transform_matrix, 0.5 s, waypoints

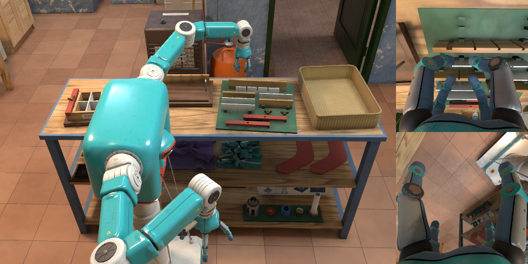R 299 -402 212, 0 0 -100, 0 100 0, 126, tips 0 -73 123, 72 0 123, 0 72 123, -72 0 123. L 442 656 144, -1 0 -100, 75 66 0, 34, tips 0 23 123, 24 0 123, 0 -24 124, -24 0 124. Base. Camera 348 -1105 1240, -6 75 -65, 100 5 -4
right matrix: -1.000 0.001 -0.002 0.299 0.001 1.000 -0.001 -0.402 0.002 -0.001 -1.000 0.212; gripper: 0.126; thumb: 0.000 -0.073 0.123; index: 0.072 0.000 0.123; middle: 0.000 0.072 0.123; ring: -0.072 0.000 0.123
left matrix: -0.659 0.752 -0.007 0.442 0.752 0.659 0.004 0.656 0.008 -0.002 -1.000 0.144; gripper: 0.034; thumb: 0.000 0.023 0.123; index: 0.024 0.000 0.123; middle: 0.000 -0.024 0.124; ring: -0.024 0.000 0.124
base: 0.000 0.000 0.000

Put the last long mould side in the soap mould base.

right matrix: -1.000 0.001 0.000 0.299 0.001 1.000 -0.001 -0.402 0.000 -0.001 -1.000 0.212
left matrix: -0.659 0.752 -0.006 0.442 0.752 0.659 0.004 0.656 0.007 -0.001 -1.000 0.144
base: 0.082 0.000 0.007
